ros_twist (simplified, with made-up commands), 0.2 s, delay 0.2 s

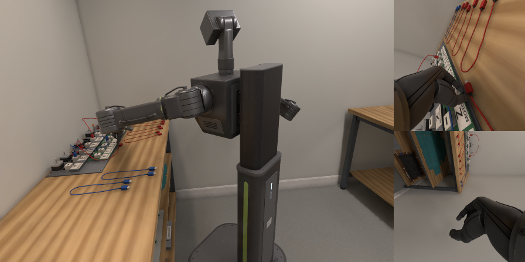R 360 -529 138, 48 -53 -70, 77 63 5, 13, tips 13 21 104, 13 57 105, 5 37 62, -8 34 55, -18 33 50. L 655 201 25, 20 23 -95, -74 67 1, 1, tips 13 -29 105, 13 -49 106, 6 -37 62, -8 -34 56, -18 -33 50. Base. Camera -495 798 526, 63 -69 -36, -75 -65 -6

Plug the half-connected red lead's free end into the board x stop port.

right_twist: {linear: {x: 0.000, y: 0.000, z: 0.000}, angular: {x: 0.00, y: 0.00, z: 0.00}}
right_gripper: {position: 0.013}
right_thumb: {thumb_x: 0.000, thumb_y: 0.000, thumb_z: 0.000}
right_index: {index_x: 0.000, index_y: 0.000, index_z: 0.000}
right_middle: {middle_x: 0.000, middle_y: 0.000, middle_z: 0.000}
right_ring: {ring_x: 0.000, ring_y: 0.000, ring_z: 0.000}
right_little: {little_x: 0.000, little_y: 0.000, little_z: 0.000}
left_twist: {linear: {x: 0.001, y: 0.000, z: -0.007}, angular: {x: 0.00, y: 0.00, z: 0.00}}
left_gripper: {position: 0.000}
left_thumb: {thumb_x: 0.000, thumb_y: 0.000, thumb_z: 0.000}
left_index: {index_x: 0.000, index_y: 0.000, index_z: 0.000}
left_middle: {middle_x: 0.000, middle_y: 0.000, middle_z: 0.000}
left_ring: {ring_x: 0.000, ring_y: 0.000, ring_z: 0.000}
left_little: {little_x: 0.000, little_y: 0.000, little_z: 0.000}
cmd_vel: {linear: {x: 0.000, y: 0.000}, angular: {z: 0.00}}
